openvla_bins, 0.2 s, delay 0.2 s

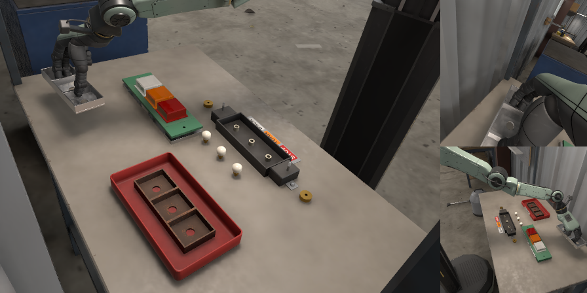R -368 -161 882, -29 82 49, -65 -54 52, 66, tips 19 14 149, 30 98 150, 8 99 150, -14 52 68. Base. Camera 597, 10 -75 -65

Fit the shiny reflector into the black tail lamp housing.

132 129 128 128 129 129 112 128 128 128 128 128 128 128 128 128 128 128 128 128 128 128
